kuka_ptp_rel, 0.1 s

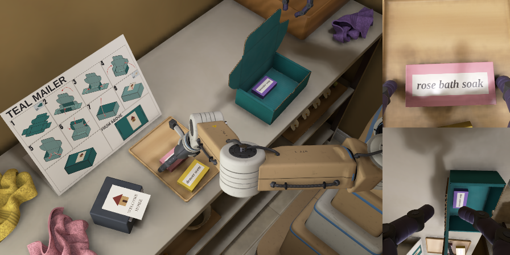R joints 114 6 -128 41 -67 57 -49, 541 -172 226, 3 34 -94, -100 -2 -4, 29, tips 0 -23 146, 0 22 146. L joints 96 52 -120 88 -44 -11 -145, 510 405 25, 42 0 -91, -1 -100 0, 124, tips 0 71 146, 0 -70 147. Torso joints 536. Base. Camera 6 889 1150, 39 -43 -81, -73 -69 1

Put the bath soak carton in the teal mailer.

R: PTP_REL {A1 0.16, A2 -0.14, A3 -0.29, A4 -0.16, A5 0.03, A6 0.37, A7 0.01}
R: GRIP(29.5)
L: PTP_REL {A1 1.19, A2 -0.48, A3 -2.02, A4 0.15, A5 0.93, A6 0.49, A7 0.80}
L: GRIP(123.6)
SET_torso({t1 -1.3})
